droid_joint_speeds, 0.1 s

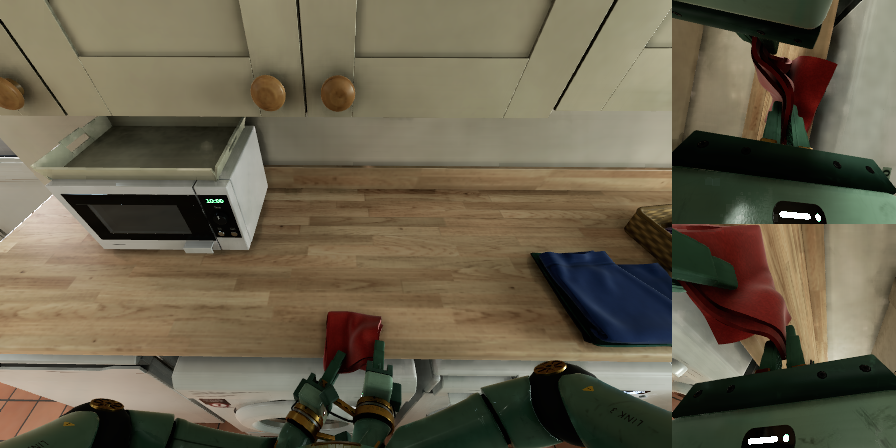R joints 35 16 -114 95 15 -136 81, 324 -91 967, 93 -19 -31, 31 -5 95, 7. L joints 25 18 -108 77 -55 -78 62, 316 -8 927, 86 -49 -12, -14 0 -99, 9. Torso joints 543. Base. Head 0 46. Camera 99 0 1583, 70 0 -72, 0 -100 0

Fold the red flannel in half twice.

[0.00, 0.00, 0.00, 0.00, 0.00, 0.00, 0.00, 0.95, 0.02, 0.04, 0.00, 0.10, 0.04, 0.02, -0.05, 0.95, 0.000, 0.000, 0.000, 0.00, 0.00, 0.00]
